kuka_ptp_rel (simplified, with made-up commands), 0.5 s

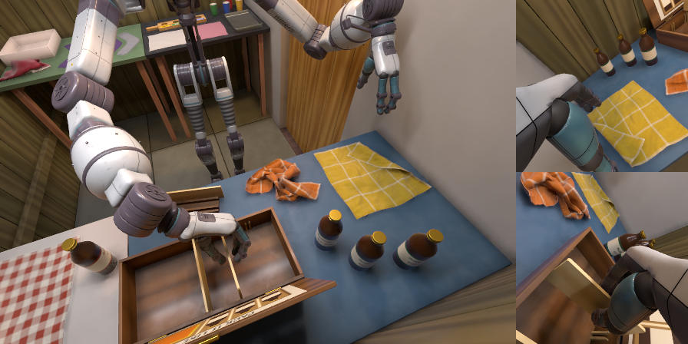R joints 78 17 -61 51 91 -59 -88, 914 -8 110, 41 7 -91, -15 99 1, 17, tips 22 39 153, 30 77 155, 6 77 155. L joints 19 45 22 115 50 -91 4, 569 540 242, 0 0 -100, -100 0 0, 119, tips 21 13 152, 30 -130 154, 6 -130 154. Torso joints 539. Base. Camera 1138 54 717, -61 10 -79, 23 97 -6

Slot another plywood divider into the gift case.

R: PTP_REL {A1 0.02, A2 -0.04, A3 0.02, A4 -0.07, A5 -0.01, A6 -0.02, A7 -0.02}
R: GRIP(8.3)
R: SET_thumb({thumb_x -0.1, thumb_y 4.8, thumb_z -0.1})
R: SET_index({index_x 0.0, index_y -6.2, index_z 0.5})
R: SET_middle({middle_x 0.0, middle_y -5.4, middle_z 0.7})
